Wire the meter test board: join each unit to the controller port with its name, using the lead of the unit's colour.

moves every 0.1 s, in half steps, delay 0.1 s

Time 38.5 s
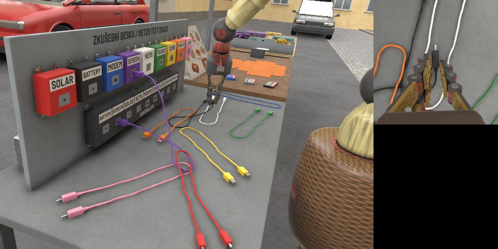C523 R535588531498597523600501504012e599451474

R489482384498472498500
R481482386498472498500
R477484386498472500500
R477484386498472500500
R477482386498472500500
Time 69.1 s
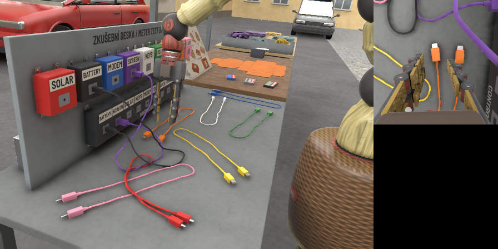C523 R490587471495598478404501527040e578460463

R500504500500500502500
hold
hold
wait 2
R502496498
hold
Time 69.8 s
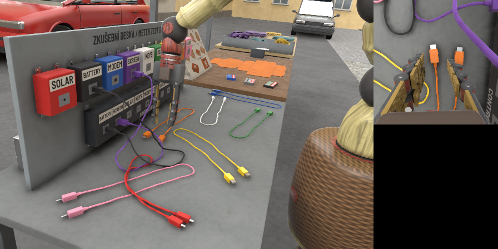C523 R489589471494597478404500527040e576461463

R502496498
hold
hold
R502510498500498500486
R502524496500494500500
R502532496500494500500
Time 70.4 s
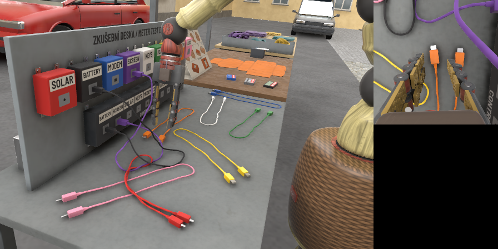C523 R489590470494597478403500526040e576461463

R502528498500494502500
R502528498
R502526498
R502520500
R502510500
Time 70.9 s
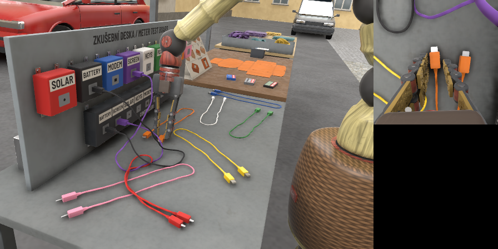C523 R489599470495597478403500522026e572465463

R502502500
hold
hold
R502500500500500500488
hold
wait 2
